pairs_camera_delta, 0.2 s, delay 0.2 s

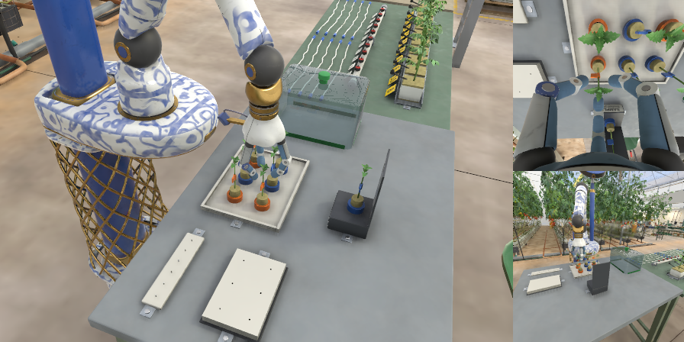R 16 -4 925, 1 76 65, 77 -42 48, 35, tips 0 -26 147, 22 13 147, -22 13 147. Base. Camera 719, 3 -76 -65

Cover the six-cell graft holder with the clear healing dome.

position x=+3 y=-24 z=-14 rotation rx=+0.0 ry=-0.2 rz=-0.2 grip=+6 thumb thumb_x=+0 thumb_y=-5 thumb_z=+0 index index_x=+4 index_y=+2 index_z=+0 middle middle_x=-4 middle_y=+2 middle_z=+0 | base forward=+0 left=+0 turn_left=+0.0
